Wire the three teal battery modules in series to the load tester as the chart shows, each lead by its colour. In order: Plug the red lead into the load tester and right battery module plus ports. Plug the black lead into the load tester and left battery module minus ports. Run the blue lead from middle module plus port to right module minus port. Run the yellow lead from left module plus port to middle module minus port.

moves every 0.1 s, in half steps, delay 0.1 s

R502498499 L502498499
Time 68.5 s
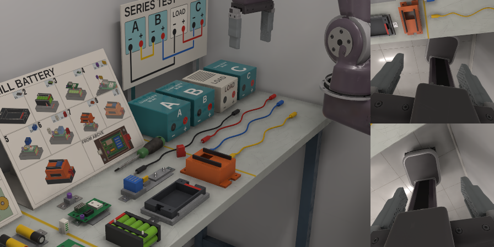C523 R614616645499600501578500563094e642502617 L538598604500600501578500563094e572500559

B504499501
B514496503
B527491506
B540487508
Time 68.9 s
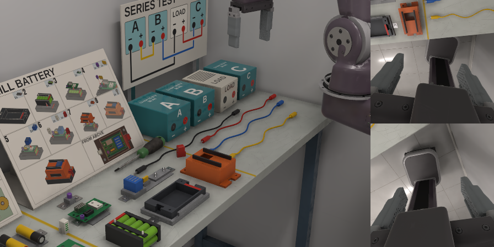C523 R612616649499600501577500563094e640502623 L536597606500600501577499564094e570500564

B550485510
B557483512
B559482513
B558482512
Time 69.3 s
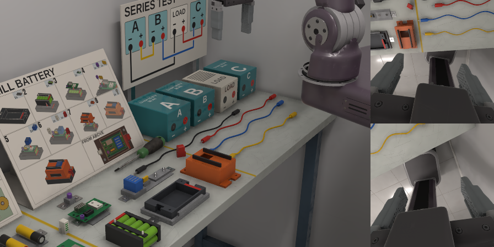C523 R597616676499600500575500566094e628502645 L523598631500600500574500567094e561500584

B553484511
B546486510
B536489508
L503498492 B523493505
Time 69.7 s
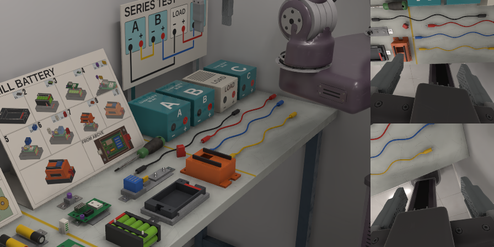C523 R587616693500600500573500568094e618502664 L514598646500600500573500569094e552499601

B510497502
hold
hold
hold
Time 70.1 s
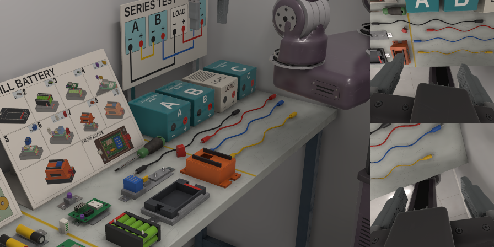C523 R587616692499600501573500569094e617502666 L514597645500600501573500569094e551499603

hold
R496502506
hold
hold
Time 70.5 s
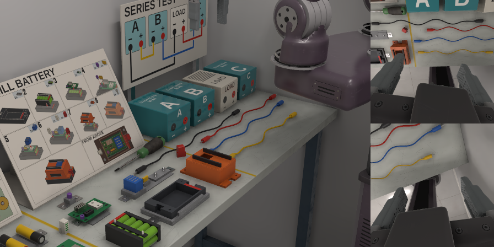C523 R586616693499600500573500569094e616502667 L513598646500600500573500569094e551500604

hold
R500506504500508500500 L504510496500490500500
R495516513502514499500 L503524496500480500500
R492524524502522499500 L501536497500472500500
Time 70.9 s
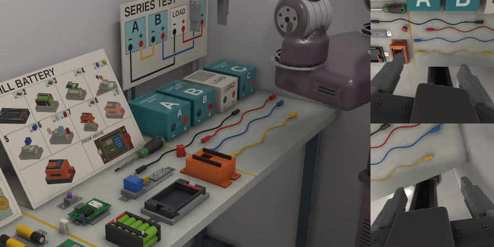C523 R585619695500600501578499563094e614504669 L514601645500600500565500576094e550500605

R489528528502526499495 L501544497500466500495
R490530529502528499500 L503546496500464500500
R491530527502528499493 L502544495500464500493
R491530527504528500500 L504546494501462502500
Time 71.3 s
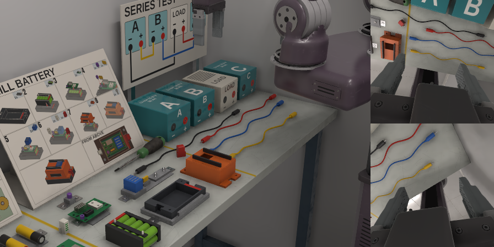C523 R583625701501600501588499548081e608508676 L513610645500600500546500589082e546503609

R489530528504528500493 L504546494501462502494
R490528529503528501500 L504546496500464500500
R492528529503528501493 L503544496500464500492
R492530529504528498500 L503546496500464500500
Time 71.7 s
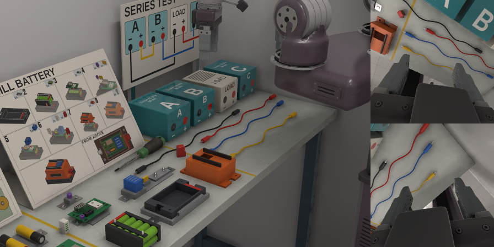C523 R581631708501600503596498528067e603513683 L514621644500600500519500598068e541507614

R491530527504528498493 L504546494501464502493
R489530528503528501500 L504544494501464502500
R489530528503528501493 L504544494500462500493
R489528528504526500500 L503544496500462500500
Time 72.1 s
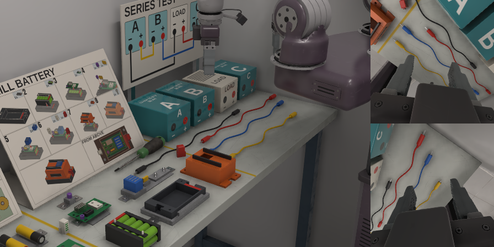C523 R578638714503600504600497507053e598520689 L514631644500600500491500600054e536512620

R492528529504526500493 L503546496501464502493
R492530529503528501500 L502546495501464502500
R490530529503528501493 L504546494500464500493
R489530528505528502500 L503544496500464500500
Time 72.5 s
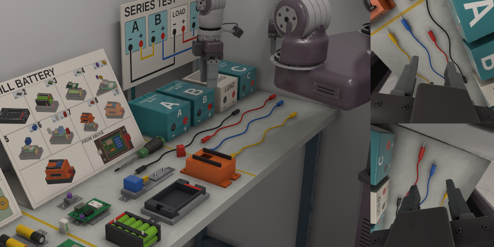C523 R575646721504600505599497484039e595527694 L514643643500600499462501592040e531519625

R491530527505528502500 L503546496501462502500
R492532524504528500500 L502546495501462502500
R493534521504528500500 L502546495501464502500
R493536517504528500500 L503546496500464500500
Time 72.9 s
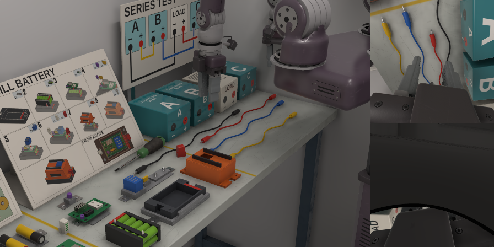C523 R574652726505600507594497466039e592534698 L514652642500600499440500580040e526527630

R495538513504528503500 L504544498502464499500
R499536507504524503500 L501540497503466501500
R501532502503522501500 L501536497501470502500
R500526500503518501500 L501528497500476500500
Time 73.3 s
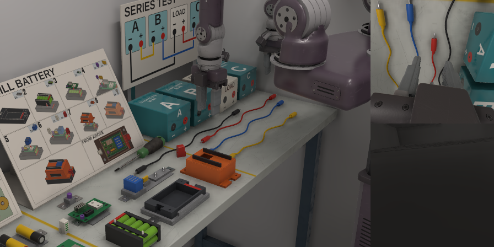C523 R573660728506600507586499448039e590541701 L515661642500600500422500562040e522535634

R502518499503512501500 L502520499500484500500
R502508499503506501500 L502510499501492502500
hold
L503498496500500500500
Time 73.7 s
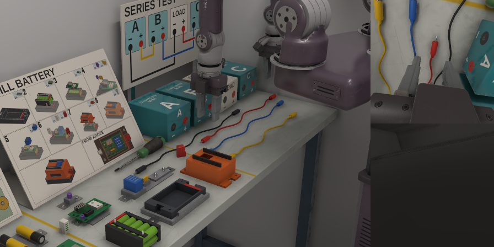C523 R573663729506599508582500443039e589544702 L515664642500600500417500556040e521538635

Le505500493
hold
L500498500
hold
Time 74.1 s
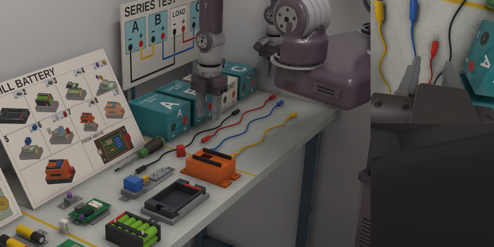C523 R573663729506599509582500443039e589544702 L514664642500600500417500556040e521538635

hold
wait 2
L503498496
R503496496
hold
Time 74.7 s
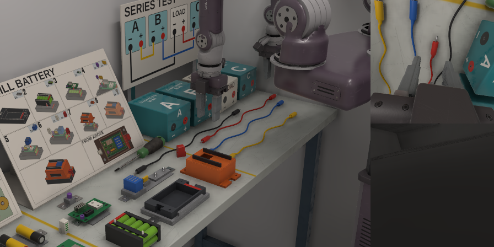C523 R573663728506599509582500443039e589543702 L515664642500600500417500556040e521538635

hold
L502498499
hold
R500516500500500500491 L500518500500500500491
R500548500 L497550499
R500566500 L497566499
